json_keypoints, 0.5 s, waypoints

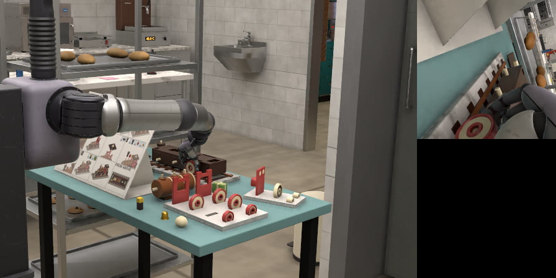R 617 91 54, 31 3 -95, -7 100 1, 29, tips 12 11 104, 12 66 105, 5 38 53, -8 36 46. Base. Camera -704 -1476 615, 65 73 -22, 75 -66 2
{"arm": {"points": [579.7, 87.3, 167.7, 618.1, 67.1, 53.2, 614.9, 115.6, 53.9], "thumb": [12.2, 10.7, 104.2], "index": [12.4, 66.1, 105.3], "middle": [5.3, 37.8, 52.7], "ring": [-8.4, 35.9, 46.4]}, "base": [0.0, 0.0, 0.000]}

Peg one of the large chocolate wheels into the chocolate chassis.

{"arm": {"points": [589.5, 88.1, 167.9, 628.0, 68.1, 53.5, 624.8, 116.3, 54.2], "thumb": [12.4, 9.4, 104.2], "index": [12.8, 67.0, 105.3], "middle": [5.4, 37.8, 52.7], "ring": [-8.4, 35.9, 46.3]}, "base": [0.1, 0.1, 0.000]}
